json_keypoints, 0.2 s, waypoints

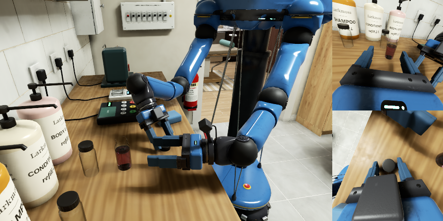R 712 -36 21, 15 62 -77, 97 -24 -1, 53. L 826 17 82, 49 -87 -7, -87 -49 0, 75. Camera 1172 309 423, -72 -53 -44, -59 81 -1
{"right": {"points": [694.6, -111.2, 113.5, 676.7, -27.8, 21.6, 747.6, -45.2, 21.0]}, "left": {"points": [768.2, 122.0, 90.6, 785.0, -5.8, 82.4, 868.0, 40.5, 82.5]}}

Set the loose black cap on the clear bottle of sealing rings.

{"right": {"points": [695.3, -108.5, 109.5, 678.1, -25.1, 17.4, 749.0, -42.7, 17.2]}, "left": {"points": [768.1, 121.2, 91.1, 784.9, -6.5, 83.0, 867.9, 39.7, 83.1]}}
